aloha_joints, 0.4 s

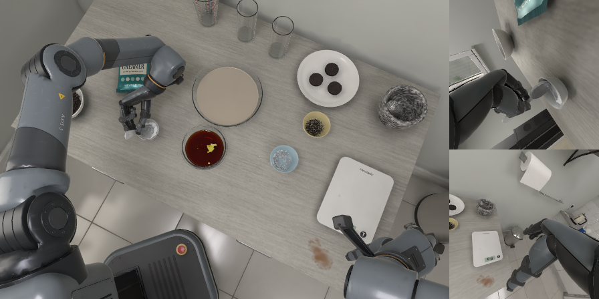R joints 92 45 -67 84 -113 80 -121, 618 3 406, 0 0 -100, 100 0 0, 96, tips 17 -13 122, 29 106 123, 6 107 125, -18 107 121. L joints 24 82 -79 60 -66 104 -87, 201 483 80, -37 -83 -42, 86 -48 17, 0, tips 17 -40 124, 24 -55 124, 6 -54 123, -14 -43 57. Torso joints 717. Camera 364 108 1053, 6 23 -97, 95 -32 -1
[0.424, 1.434, -1.376, 1.043, -1.153, 1.821, -1.517, 0.00, 0.017, -0.040, 0.124, 0.024, -0.055, 0.124, 0.006, -0.054, 0.123, -0.014, -0.043, 0.057, 1.599, 0.788, -1.165, 1.468, -1.973, 1.397, -2.109, 1.00, 0.017, -0.013, 0.122, 0.029, 0.106, 0.123, 0.006, 0.107, 0.125, -0.018, 0.107, 0.121, 0.717]

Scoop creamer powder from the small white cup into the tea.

[0.400, 1.448, -1.364, 1.058, -1.134, 1.777, -1.553, 0.00, 0.018, -0.052, 0.119, 0.024, -0.049, 0.122, 0.006, -0.047, 0.120, -0.013, -0.042, 0.057, 1.600, 0.788, -1.164, 1.470, -1.973, 1.397, -2.108, 1.00, 0.017, -0.013, 0.122, 0.029, 0.106, 0.124, 0.006, 0.107, 0.125, -0.018, 0.107, 0.121, 0.717]
